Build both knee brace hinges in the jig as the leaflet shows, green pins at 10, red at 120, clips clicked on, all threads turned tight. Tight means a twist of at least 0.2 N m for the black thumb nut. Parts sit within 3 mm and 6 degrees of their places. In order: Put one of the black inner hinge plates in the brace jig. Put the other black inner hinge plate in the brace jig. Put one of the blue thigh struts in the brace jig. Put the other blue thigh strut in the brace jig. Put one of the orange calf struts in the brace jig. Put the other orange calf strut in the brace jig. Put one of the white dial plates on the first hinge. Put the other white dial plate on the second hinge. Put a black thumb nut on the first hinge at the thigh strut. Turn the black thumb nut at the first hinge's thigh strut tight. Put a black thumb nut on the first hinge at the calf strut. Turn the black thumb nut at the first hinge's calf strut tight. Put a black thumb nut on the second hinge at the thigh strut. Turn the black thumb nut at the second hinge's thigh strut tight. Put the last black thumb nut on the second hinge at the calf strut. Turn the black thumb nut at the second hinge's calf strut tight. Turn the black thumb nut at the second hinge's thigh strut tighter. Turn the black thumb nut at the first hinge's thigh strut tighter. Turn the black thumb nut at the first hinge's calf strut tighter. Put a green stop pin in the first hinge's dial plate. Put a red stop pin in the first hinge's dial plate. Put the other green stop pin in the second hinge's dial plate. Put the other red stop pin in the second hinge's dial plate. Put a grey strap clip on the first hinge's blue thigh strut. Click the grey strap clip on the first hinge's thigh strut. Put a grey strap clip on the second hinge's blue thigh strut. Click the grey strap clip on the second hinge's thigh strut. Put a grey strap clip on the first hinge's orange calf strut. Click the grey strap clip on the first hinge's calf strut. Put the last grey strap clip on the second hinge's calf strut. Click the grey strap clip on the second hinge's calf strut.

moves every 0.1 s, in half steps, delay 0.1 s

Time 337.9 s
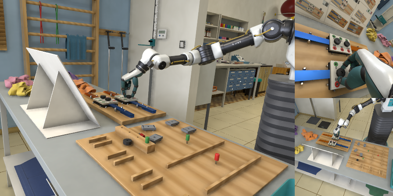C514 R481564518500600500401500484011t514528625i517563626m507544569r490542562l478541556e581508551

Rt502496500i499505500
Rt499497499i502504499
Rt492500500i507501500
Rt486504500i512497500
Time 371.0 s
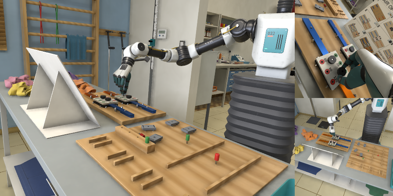C514 R474561527500600500464500407010t516530624i516566625m506545563r490543556l478542551e556513578

R502506500
R504506499
R504504499
hold
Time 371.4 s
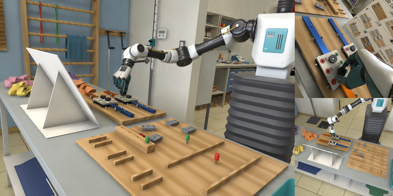C514 R474564527500600500464500407010t516530624i516566625m506545563r490543556l478542551e556514577

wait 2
Rt501506498i501494498m500500501r500500501l500500501
Rt500496500i500504500m500500502r500499502l500499502
Rt498495500i501505500m500500503r500499502
Rt493497500i507503500m500500503r500499502l501499502
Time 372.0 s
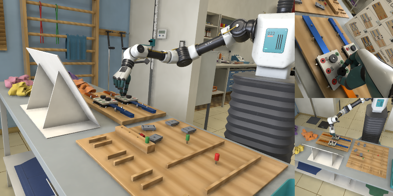C514 R474564527500600500464500407013t515528624i516568625m506545564r490543557l478541552e556514577

Rt487502500i512498500r500500502
Rt486507500i514494500m500500502l501500502
Rt491508500i509492500r500500501
Rt499509500i502491499r500500501
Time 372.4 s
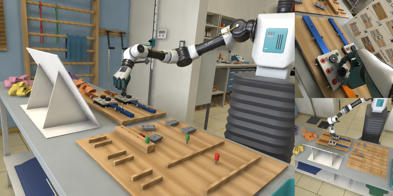C514 R474564527500600500464500407010t501530624i530566625m506545567r490542559l479540554e556514577

Rt506511499i495489498m500500501
Rt510512499i493488497r500500501
Rt510507499i494491497l500500501
Rt510507499m500500501
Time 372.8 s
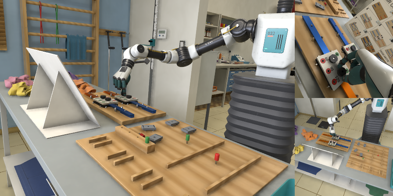C514 R474564527500600500464500407001t502536625i529560625m506545569r490542560l479540555e556514577

Rt511507498i494492496
Rt512508498i494492497
Rt512509497i493491496
Rt512510496i493490496
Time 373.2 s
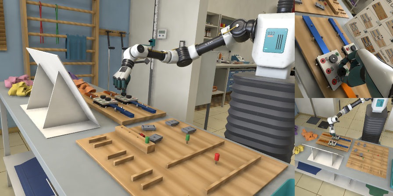C514 R474564527500600500464500407006t506533624i525563625m506545569r490542561l478540556e556514577

Rt512511496i493489496
Rt511513496
Rt509514496r500500501
Rt504500500i499501500
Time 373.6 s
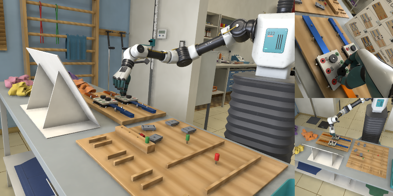C514 R473564527500600500464500407011t514530625i516566625m506545569r490542561l478540556e556514577

Rt503497499i499504500
Rt501496500i499504500
Rt496497500i503502500
Rt488501500i510499500
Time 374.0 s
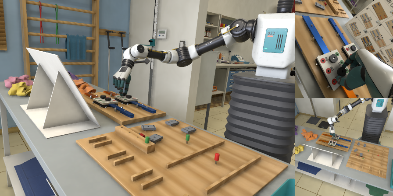C514 R474564527500600500464500407016t517526624i515570625m506545569r490542562l478540556e556514577

Rt484505500i514495500
Rt486508500i513493500
Rt495509499i506492499
Rt504511499i498490498
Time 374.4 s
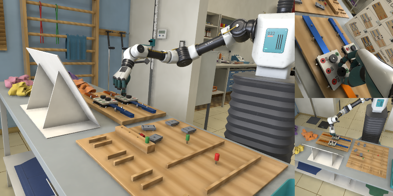C514 R474564527500600500464500407009t499531625i531564625m506545569r490542562l478540556e556514577

Rt510513498i493488497
Rt511507500
Rt511507499
Rt511507499i494491497
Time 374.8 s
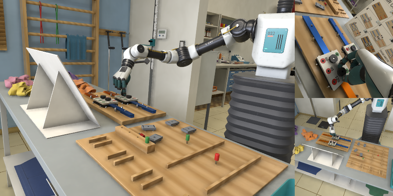C514 R474564527500600500464500407002t503536625i529561625m506545569r490542562l478540556e556514577

Rt511508497i494491496
Rt511509497i493491496
Rt511510496i493490496m500500501
Rt511511496
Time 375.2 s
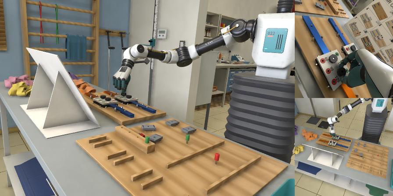C514 R474564527500600500464500407007t508532624i523564625m506545569r490542562l478540556e556514577

Rt510512496i495488496
Rt509513496
Rt504500500i497501500
Rt502497500i498503500
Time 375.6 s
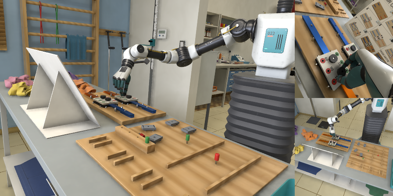C514 R473564527500600500464500407010t516530625i515566625m506545570r490542562l478540556e556514577

Rt501495500i499505500
Rt499496500i502503500
Rt492499500i508501500
Rt485504500i513497500
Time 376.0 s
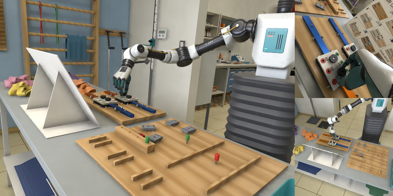C514 R474564527500600500464500407017t516526625i516570625m506545570r490542562l478540556e556514577

Rt484508500i514493500
Rt491508499i509492499
Rt501510499i501491499
Rt508512499i494488498
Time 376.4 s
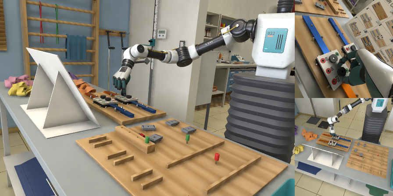C514 R474564527500600500464500407006t499533624i532562625m506545570r490542562l478540556e556514577

Rt510512498i493488497
Rt510507499i495491497
Ri495492497
Rt511507498i494492496
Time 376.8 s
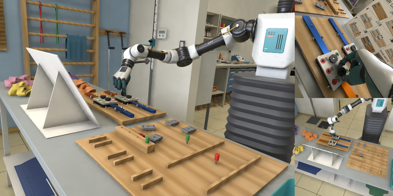C514 R474564527500600500464500407001t503536624i529560625m506545570r490542562l478540556e556514577

Rt511507498i493492496
Rt512508497i493491496
Rt512510496i493490496
Rt511511496i494489496
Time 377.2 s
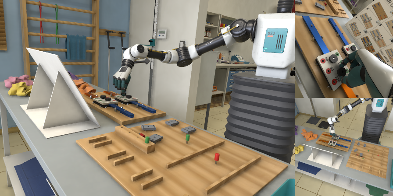C514 R474564527500600500464500407008t508532624i522564625m506545570r490542562l478540556e556514577

Rt510513496
R504496501i499488497
Rt503499499i498502500
Rt502496500i498505500
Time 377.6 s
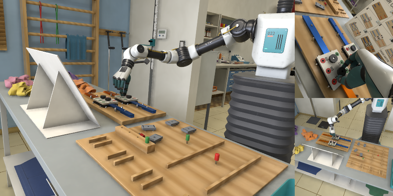C514 R474564527500600500464500407011t516530624i515566625m506545570r490542562l478540556e556514577

Rt501495500i500504500
Rt494497500i505502500
Rt488501500i512498500
Rt484506500i515494500
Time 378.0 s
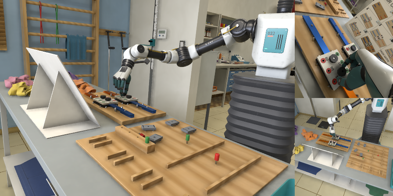C514 R474564527500600500464500407017t513526624i518570625m506545570r490542562l478540556e556514577

Rt488508500i511493500
Rt496509499i503492499
Rt505511499i496489498
Rt510513499i494488497
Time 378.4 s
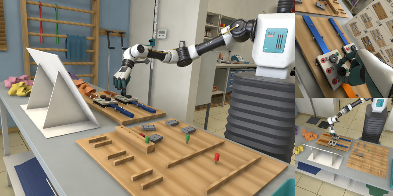C514 R474564527500600500464500407003t500535624i531561625m506545570r490542562l478540556e556514577

Rt510508500
Rt510507499i494491497
Rt511507498
Ri493491496
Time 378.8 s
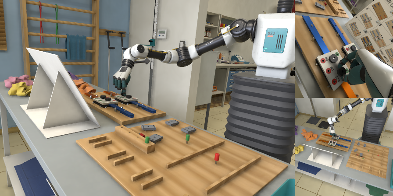C514 R474564527500600500464500407003t503536625i528561626m506545570r490542562l478540556e556514577

Rt512508497i493491496
Rt512509497i493490496
Rt513511496i494489496
Ri495488496
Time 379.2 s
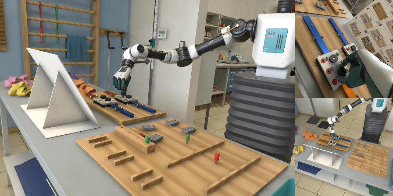C514 R474564527500600500464500407009t509531624i521565626m506545570r490542562l478540556e556514577

Rt509514496
Rt504500500i497500500
Rt503497500i499503500
Rt502496500i500504500
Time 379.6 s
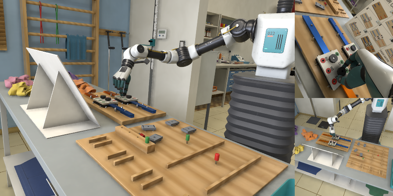C514 R474564527500600500464500407012t515529625i515567626m506545570r490542562l478540556e556514577

R504496499t498497499i503503499
Rt490500500i509500500
Rt485504500i514496500
Rt485507500i514493500
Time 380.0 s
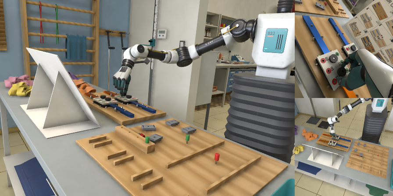C514 R474564527500600500464500407016t510526625i521570625m506545570r490542562l478540556e556514577

Rt492509499i507492499
Rt502511499i499490498
Rt509512498i494488497
Rt510511499i493488497
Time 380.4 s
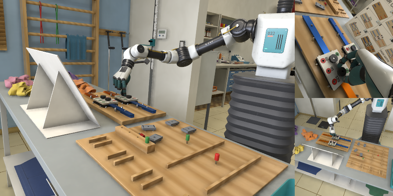C514 R474564527500600500464500407002t501536624i530561625m506545570r490542562l478540556e556514577

Rt511507500i494491498
Rt511507499i494491497
Rt512508498i494491496
Rt512509497i494491496
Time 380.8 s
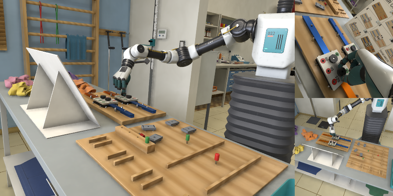C514 R474564527500600500464500407004t504534625i527562626m506545570r490542562l478540556e556514577

Rt511510497i493490496
Rt511511496i493489496
Rt510512496i494488496
Rt509513495
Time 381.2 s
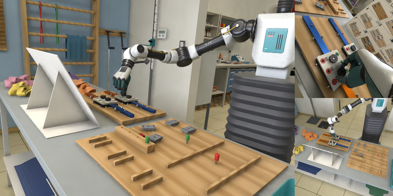C514 R474564527500600500464500407009t512531625i519565625m506545570r490542562l478540556e556514577

hold
Rt502498499i499502500
Rt501495500i499505500
Rt499496500i500505500
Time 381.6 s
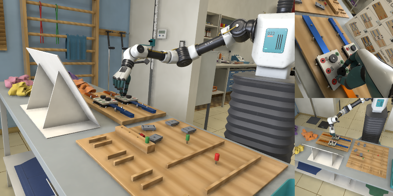C514 R474564527500600500464500407012t516529624i515567625m506545570r490542562l478540556e556514577

Rt493498500i506502500
Rt487502500i513498500
Rt484506500i515494500
Rt489508500i510492500
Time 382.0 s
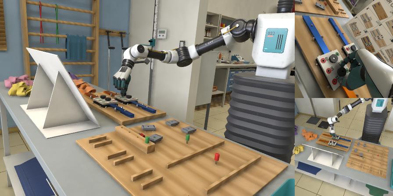C514 R474564527500600500464500407015t507527624i525569625m506545570r490542562l478540556e556514577

Rt498510500i502491499
Rt507512499i496489498
Rt510513498i493488496
Rt510507499i494491497
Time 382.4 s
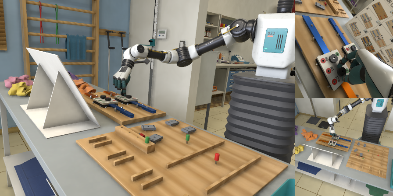C514 R474564527500600500464500407000t502537624i529560625m506545570r490542562l478540556e556514577

Rt510506499
Rt511506499i495492497
Rt512507498i494492497
Rt512508497i493492496
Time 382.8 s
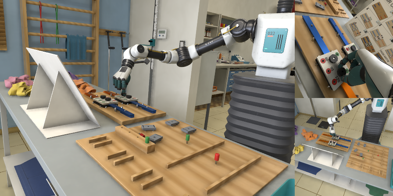C514 R474564527500600500464500407005t505534625i526562625m506545570r490542562l478540556e556514577

Rt512510496i493491496
Rt512511496i494489496
Ri495488496
Rt509513496i498488497
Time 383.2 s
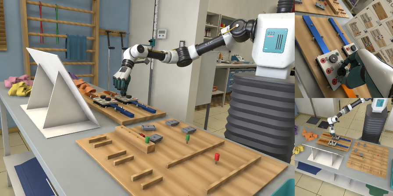C514 R474564527500600500464500407010t513530624i518565625m506545570r490542562l478540556e556514577

Rt504499500i498501500
Rt502496500i499504500
Ri499505500
Rt496497500i504503500
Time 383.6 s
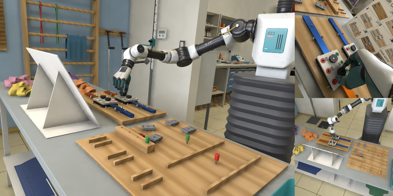C514 R474564527500600500464500407014t517528625i515568625m506545570r490542562l478540556e556514577

Rt488501500i510500500
Rt484505500i515495500
Rt486508500i513493500
Rt495509499i506492499
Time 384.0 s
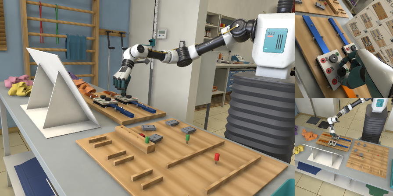C514 R474564527500600500464500407013t503529625i528567626m506545570r490542562l478540556e556514577

Rt504511499i498489498
Rt509512498i493487497
Rt511508499
Ri494491497
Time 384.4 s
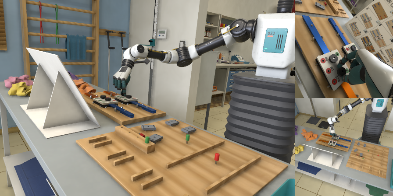C514 R474564527500600500464500407001t502537624i530560625m506545570r490542562l478540556e556514577

Rt511507499i494491497
Rt511507498i493492496
Rt512508497i493491496
Rt513510497i493491496
